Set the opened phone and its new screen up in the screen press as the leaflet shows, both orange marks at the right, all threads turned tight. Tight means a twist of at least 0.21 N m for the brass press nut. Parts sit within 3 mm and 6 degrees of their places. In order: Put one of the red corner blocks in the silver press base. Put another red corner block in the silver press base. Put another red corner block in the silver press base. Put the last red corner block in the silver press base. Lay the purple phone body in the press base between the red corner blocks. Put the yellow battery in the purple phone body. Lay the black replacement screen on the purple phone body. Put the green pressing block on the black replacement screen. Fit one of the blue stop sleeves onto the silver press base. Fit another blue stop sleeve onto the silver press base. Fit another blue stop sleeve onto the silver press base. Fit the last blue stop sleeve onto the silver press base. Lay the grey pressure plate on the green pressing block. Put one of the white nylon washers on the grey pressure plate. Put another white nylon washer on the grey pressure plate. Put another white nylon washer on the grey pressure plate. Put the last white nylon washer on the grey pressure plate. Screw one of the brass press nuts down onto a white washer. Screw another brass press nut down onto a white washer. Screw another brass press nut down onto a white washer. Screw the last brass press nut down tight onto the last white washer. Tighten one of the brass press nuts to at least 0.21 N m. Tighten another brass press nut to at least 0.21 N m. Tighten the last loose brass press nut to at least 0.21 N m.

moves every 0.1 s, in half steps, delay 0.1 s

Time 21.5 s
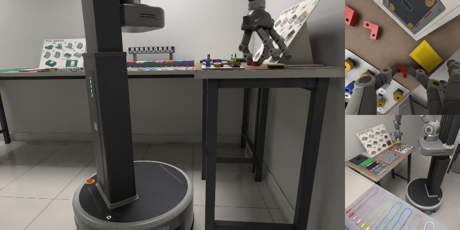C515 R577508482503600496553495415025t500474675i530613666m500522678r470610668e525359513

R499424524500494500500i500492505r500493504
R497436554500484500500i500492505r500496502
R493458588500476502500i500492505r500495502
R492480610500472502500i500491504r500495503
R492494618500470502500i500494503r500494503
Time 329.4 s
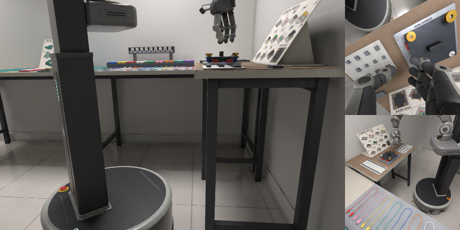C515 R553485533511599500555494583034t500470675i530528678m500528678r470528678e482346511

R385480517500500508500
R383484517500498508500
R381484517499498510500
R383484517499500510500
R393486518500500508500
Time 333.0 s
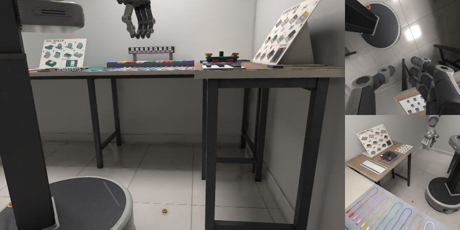C515 R461480512500600500555500584037t500469675i530530678m500529678r470529678e403336482

R500536500e498538500
R500542500e500540500
R500548500e506542500
R500550500e510542501
R500546498e506540500
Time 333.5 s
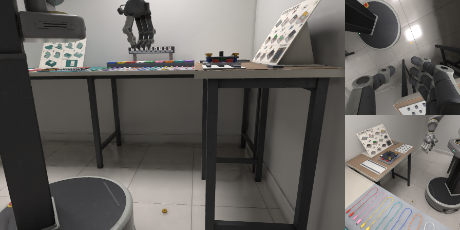C515 R461492512500600500555500584037t500469675i530530678m500529678r470529678e404347483

R500540500e500538500
R500538500e496540500
R500540500e498542500
R500538500e496540500
R500538500e498540500
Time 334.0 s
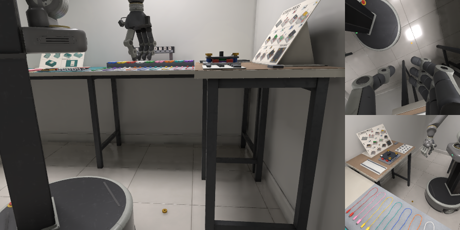C515 R461504512500600500555500584037t500469675i530530678m500529678r470529678e405358483

R500542500e500540500
R500540500e500540500
R500540500e500540500
R500540500e500540500
R500538500e498540498
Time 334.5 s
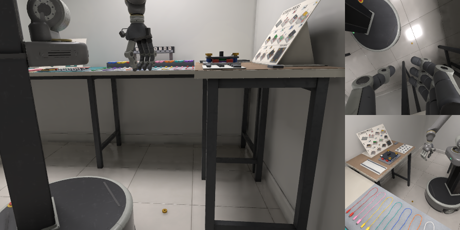C515 R461515512500600500555500584037t500469675i530530678m500529678r470529678e405369483

R500540500e500540500
R500540500e500540500
R500540500e498540500
R500538498e496540500
R500542500e500540500
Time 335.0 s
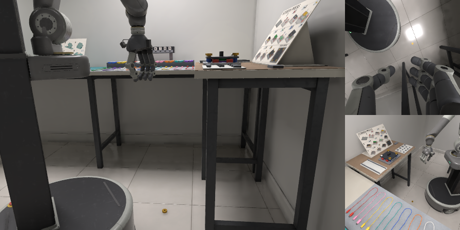C515 R461526512500600500555500584037t500469675i530530678m500529678r470529678e405381483

R500542500e500540500
R500538500e498540500
R500536500e496538498
R500540500e500540500
R500540500e500540500
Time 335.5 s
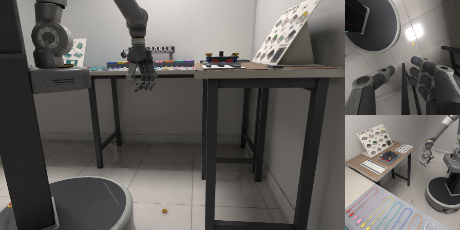C515 R461537512500600500555500584037t500469675i530530678m500529678r470529678e405392483

R500542500e502540500
R500540500e500540500
R500540500e498540500
R500540500e498540500
R500540500e498540500
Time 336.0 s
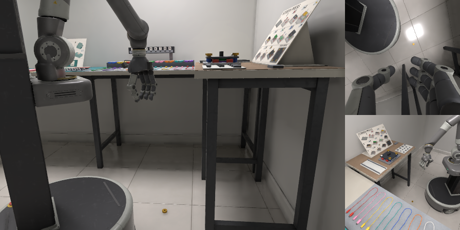C515 R461549512500600500555500584037t500469675i530530678m500529678r470529678e405403483

R500542500e500540500
R500540500e500540498
R500540500e498540498
R500540500e500542500
R500540500e498540500
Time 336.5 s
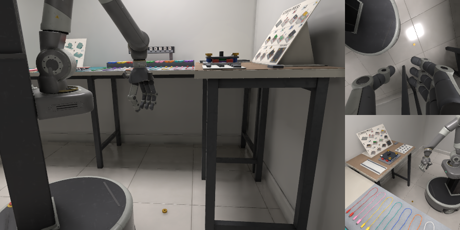C515 R461560512500600500555500584037t500469675i530530678m500529678r470529678e405415483

R500540500e500540500
R500540500e500540500
R500538500e498540500
R500534500e494540500
R500530500e488538497
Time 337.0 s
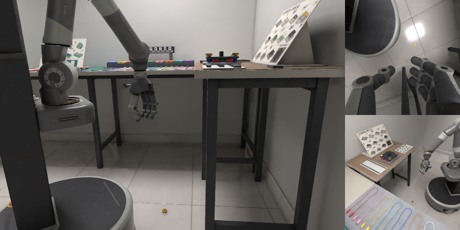C515 R461572512500600500555500584037t500469675i530530678m500529678r470529678e405426483

R500524500e492530498
R500516500e498518500
R500510500e502508500
hold
hold
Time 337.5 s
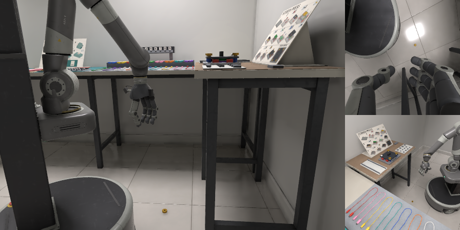C515 R461577512500600500555500584037t500469675i530530678m500529678r470529678e403433482

hold
Rt500496502i500506502m500504501r500507502
Rt500480506i500527504m500520505r500527504
Rt500463506i500557500m500541504r500564497
Rt500450500i500582480m500547500r500577484
Rt500458496i500566475m500541495
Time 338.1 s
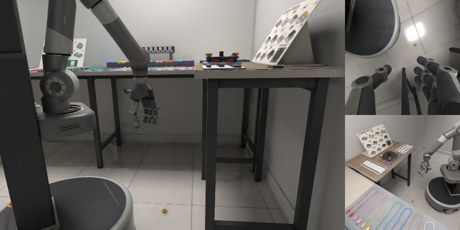C515 R461577512500600500555500584074t500452681i530557683m500549683r470559683e403433482

Rr500528485
Rt500487496i500514489r500516489
Rt500491497r500512491
Rt500496498i500503498m500500499
R500508502t500506499m500491500
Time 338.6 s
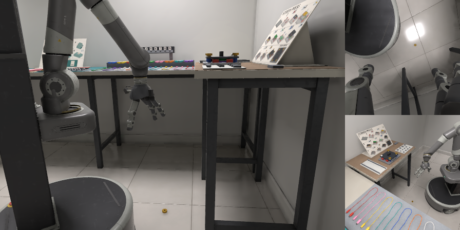C515 R461577512500600500555500584152t500410677i530623658m500590678r470622660e403433482

R502518504500502500500t500511500m500488500
R505538510500506500500t500511499m500488500
R509556515502508500500t500509499m500489500
R513572519502510500500t500507500m500489500
R513582523500510500500t500506500m500489500
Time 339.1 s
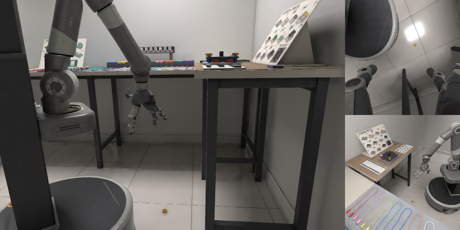C515 R462585514500600500558500581130t500421676i530625657m500574678r470623659e413436485

R513588525500510500500t500506500m500489500
R513588523500512498500t500507500m500489500
R513586523500512498500t500508500m500488500
R515586525502512498500t500509500m500488500
R515588523502512498500t500509499m500488498
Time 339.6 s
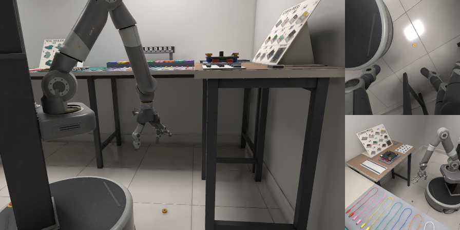C515 R466609520499600499567501575103t500431676i530625657m500557678r470623659e437448498

R515588523500510498500t500509499m500488492
R515586525500510498500t500509500m500488487
R513586523500512498500t500510500m500488485
R513588523500512498500t500510500m500490490
R515588525502512498500t500510498m500497495
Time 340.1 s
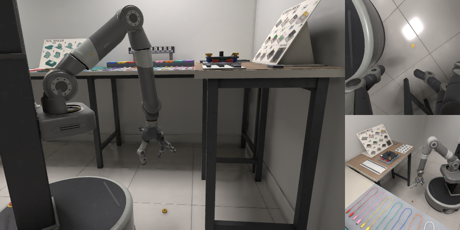C515 R469634527499600499575501567070t500443676i530625657m500536665r470623659e453468515

R515586523502512498500t500512490m500498498
R513586523500512498500t500512486
R513586525500510498500t500511485m500498500
R513586525502510498500t500508493m500498499
R515588523502512498500t500500503i500498502m500494498r500499500
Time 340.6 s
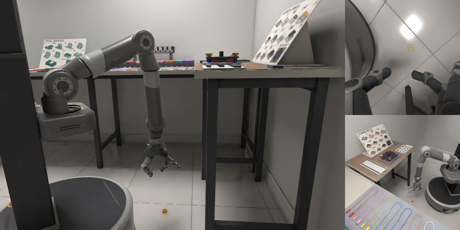C515 R473659534500600499582501558047t500462663i530625657m500531660r470623659e462492526

R515586523500512500500t500498502i500499500m500499500r500502498
R513586523500510500500t500501497m500501501
R513586525502510498500t500503495i500501499
R513588523502512498500t500504497
R513586523500512498500t500499500m500498499r500502498
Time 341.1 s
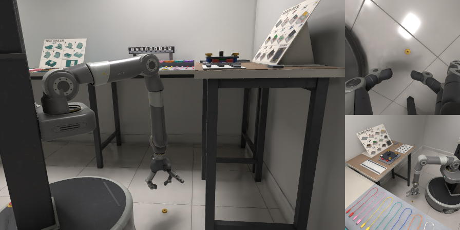C515 R477684540499600500587501549042t500465659i530620661m500530660r470622660e466517532

R513580523500510498500t500504498i500500499m500493497r500499501
R513574521502510498500t500501499i500504497m500501500r500504496
R509558515502508498500r500504496
R505538510502504498500i500504497
R504520506500502498500i500503497r500504496
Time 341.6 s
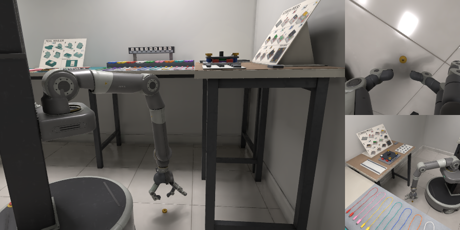C515 R480705546500600500592500540038t500467657i530622660m500529659r470622660e465539535

R502506502500502500500
R500500500
hold
hold
hold
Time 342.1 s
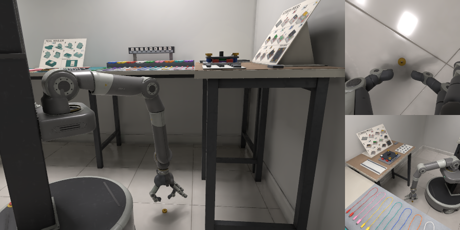C515 R480708547500600500592500538040t500467657i530625657m500530660r470621660e464542535

hold
R502520498502494494500
R502542494505488490500
R500552494505490490500
R502548496502494492500
R500528498
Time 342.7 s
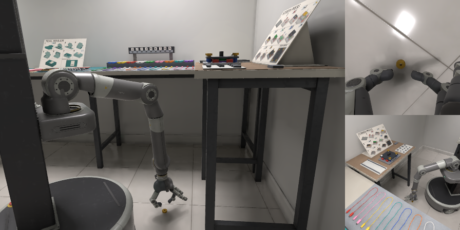C515 R481717546506600503590494544040t500467657i530625657m500530660r470621660e463549534

R500508500
R500500500502500500500
R498500500
hold
hold
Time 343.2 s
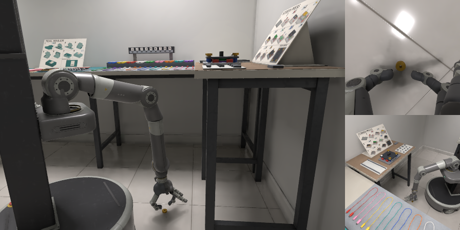C515 R481719546506600503589493545040t500467657i530625657m500530660r470621660e463552534

hold
R500516500
R498532502
R498536502
R500530502
R500518500
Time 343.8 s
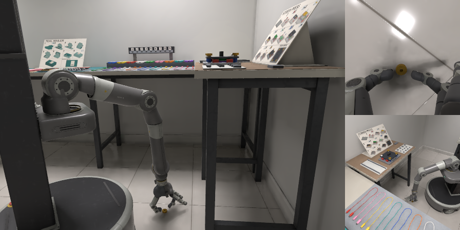C515 R481724546506600503589493545040t500467657i530625657m500530660r470621660e461558533

hold
hold
R500500500498500500500
hold
R500500502500500500500
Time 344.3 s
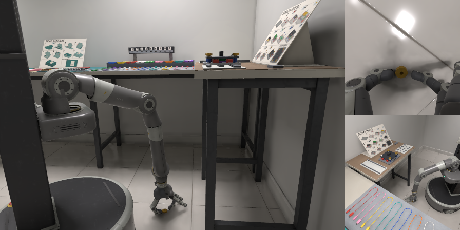C515 R481727546506600503589493545040t500467657i530625657m500530660r470621660e460561533

hold
R500504500
R500508500
R498508500
R500508500
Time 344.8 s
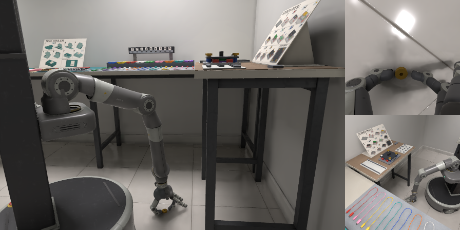C515 R481728546506600503589493545040t500467657i530625657m500530660r470621660e460562533

R500508500t500500501
R500500500
hold
hold
hold
Rt500499502
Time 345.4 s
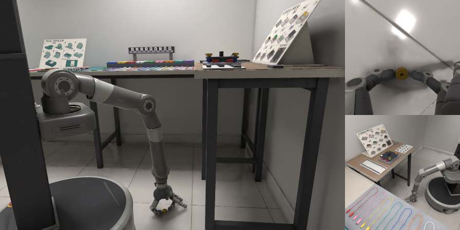C515 R481728546506600503589493545039t500468657i530625657m500530660r470621660e460562533

hold
R502502502500500500500
R500504502498500506500
R500506504497500510500
R500506504498500506500
R500504502
hold
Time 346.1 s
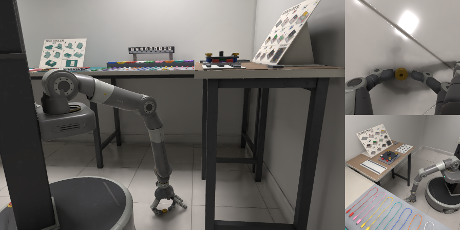C515 R481728546501600500589499545040t500467658i530625657m500530660r470621660e460563531

Rt500499501
Rt500504500m500496500r500503497
Rt500505500m500495500
hold
Rt500504500m500495500r500504496
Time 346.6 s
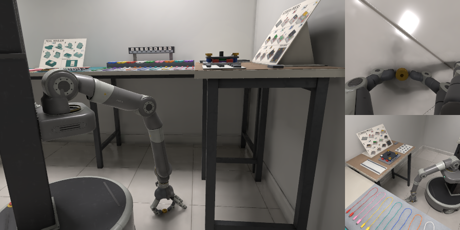C515 R480729546501600500589499545034t500470658i530625657m500527660r470620661e460564531

Rm500495500
Rt500503500m500495500
Rt500498500m500495500
Rt500499500m500499500
Rt500502500i500498502m500498499r500504497
Rt500504499i500493506m500496498r500500499
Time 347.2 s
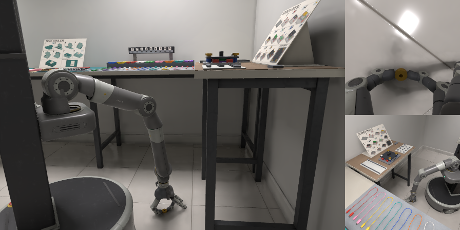C515 R480729546501600500589499545027t500470657i530625657m500521660r470620661e460564531

Rt500505499i500493506m500494497r500495504
Ri500492506r500492506
Rt500506499i500492506m500493498r500492506
Ri500492506r500492506
Ri500492506r500492506
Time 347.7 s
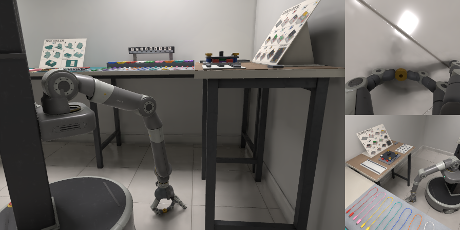C515 R481729547502600501589498545025t500472657i530617663m500520659r470617664e460564531

R498500498t500506498i500492505m500492496r500492505
R496490498i500492505m500492496r500492505
R496478496i500492505r500492505
R500468498i500492505r500492505
R500464500i500492505r500492505
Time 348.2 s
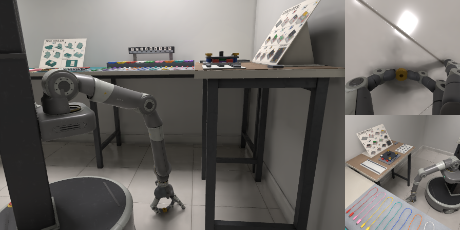C515 R480726546502600501589498545024t500473658i530608669m500520660r470608669e461560532

R500462500i500492505r500492504
R500462500
R500466500r500496502
R500472500i500499500r500496502
R502482500
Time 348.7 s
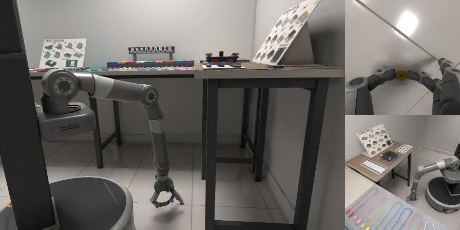C515 R480716546502600501589498545024t500473658i530598675m500520660r470598675e463550534

hold
R500500500i500498501
hold
hold
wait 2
R500480500
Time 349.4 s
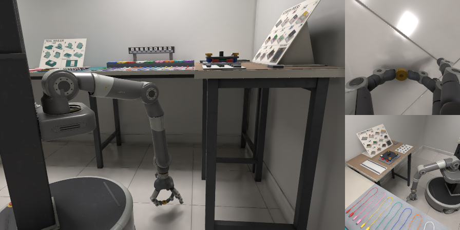C515 R480714546501600501589499545024t500473658i530596676m500520660r470595676e464548534

R500458500
R500434498
R496420496500498502500
R496410494
R493406490498496502500
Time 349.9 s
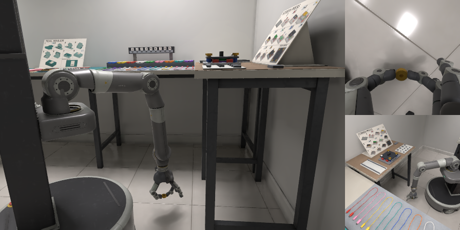C515 R480700546501600501589498545024t500473658i530596676m500520660r470595676e465534535

R491402487498494502500
R489402485500494500500
R489402483500494502500
R489402485498494502500
R489400485498494502500
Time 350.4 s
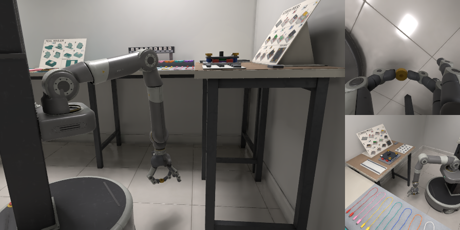C515 R478673542501600501587498550024t500473658i530596676m500520660r470595676e464506532

R487400485498494502500
R489402483500494502500
R489402483500492502500
R491400483498494502500
R489400485498494502500
